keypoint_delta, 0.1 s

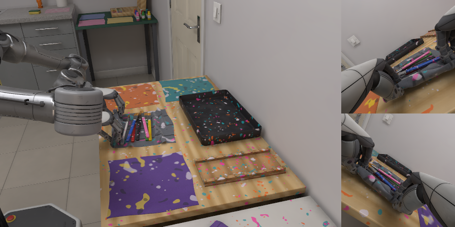R -233 598 895, 29 95 14, 93 -31 21, 5, tips 17 40 134, 24 61 135, 7 61 135, -11 62 131. L -244 597 1055, 31 95 0, -93 30 -21, 6, tips 17 -39 135, 25 -62 136, 6 -61 135, -11 -62 131. Base. Camera 1427, -2 49 87, 100 4 0

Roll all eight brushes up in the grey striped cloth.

R499500500496501499505498501t499497500i500503500m500503500r500502500 L499499500495502498504499500t499503499i500498500m500498500r500497500 B500500500
